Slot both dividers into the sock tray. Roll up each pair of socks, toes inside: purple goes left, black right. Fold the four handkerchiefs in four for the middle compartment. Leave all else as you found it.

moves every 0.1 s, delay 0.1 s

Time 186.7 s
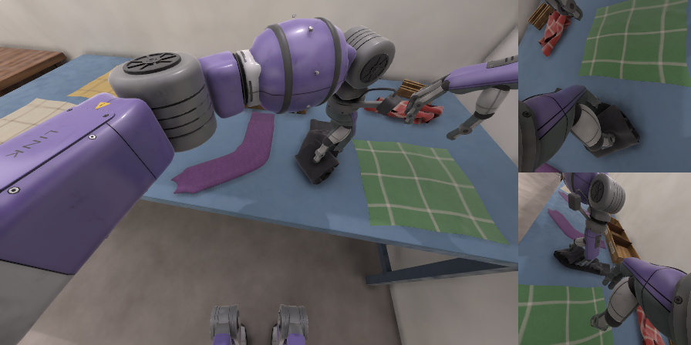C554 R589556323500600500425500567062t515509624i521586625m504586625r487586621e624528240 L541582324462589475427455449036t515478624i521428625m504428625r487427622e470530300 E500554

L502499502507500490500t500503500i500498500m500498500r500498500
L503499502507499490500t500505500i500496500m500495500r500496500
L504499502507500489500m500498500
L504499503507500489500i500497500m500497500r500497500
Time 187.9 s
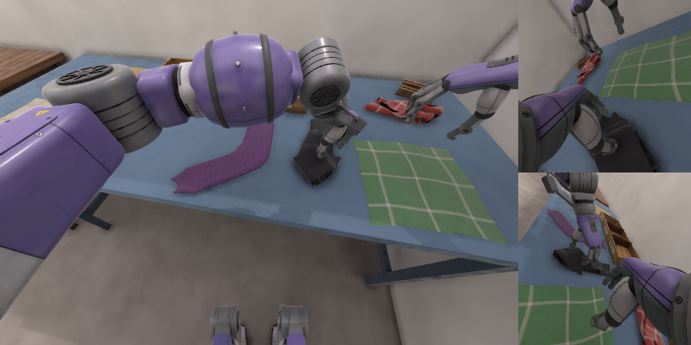C554 R589556323500600500425500567062t515509624i521586625m504586625r487586621e624528240 L544577326499600499418499443051t515486624i521420625m504420625r487420622e450533302 E500554

hold
hold
L496496500500501499500t500501500
L493491500
L490491499500501499500
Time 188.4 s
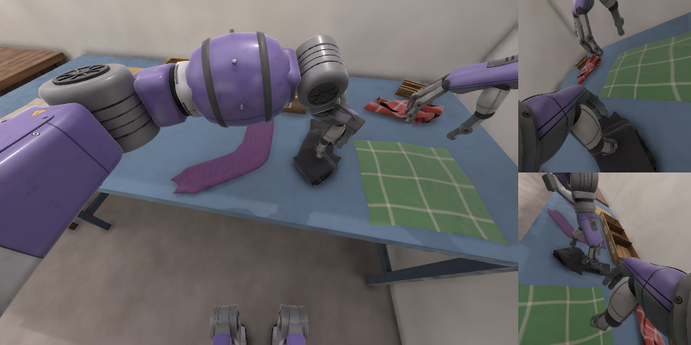C554 R589556323500600500425500567062t515509624i521586625m504586625r487586621e624527240 L543575326500600500417499444051t515486624i521420625m504420625r487420622e448533302 E500554

L489492498
L488493498500501500500
L488493499500502500500
L488493499
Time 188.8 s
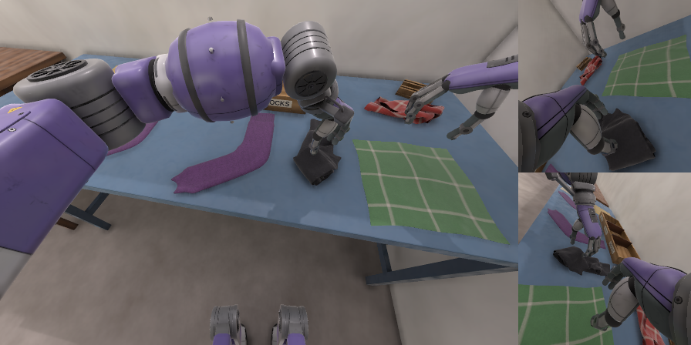C554 R589556323500600500425500567062t515509624i521586625m504586625r487586621e624528240 L538572326500600500416500445051t515487624i521420625m504420625r487420622e443532302 E500554

L488493498500501500500
L488493498500501500500
L488493499500502500500
L488493499
